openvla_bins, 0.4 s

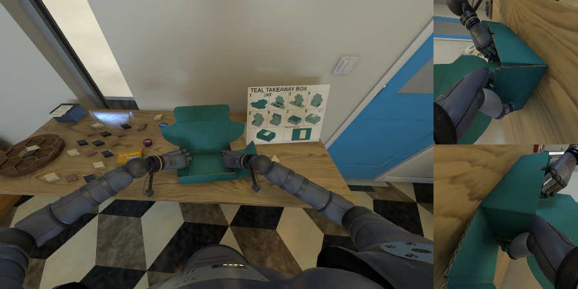R 68 68 720, 5 -14 99, -100 7 6, 0, tips 9 37 123, 19 49 124, 5 50 125, -12 51 120, -28 88 110. L -160 73 683, 3 -7 100, -100 7 3, 25, tips 15 -26 124, 21 -66 125, 4 -66 124, -12 -63 122, -28 -65 109. Base. Head -6 49. Camera 615, 0 -66 -75

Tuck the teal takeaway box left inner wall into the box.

128 128 128 128 128 128 0 128 128 128 128 128 128 128 128 128 128 128 128 128 128 128 125 129 129 129 121 126 12 128 124 127 127 132 127 128 130 128 128 129 128 129 129 128 128 128 128 128 128
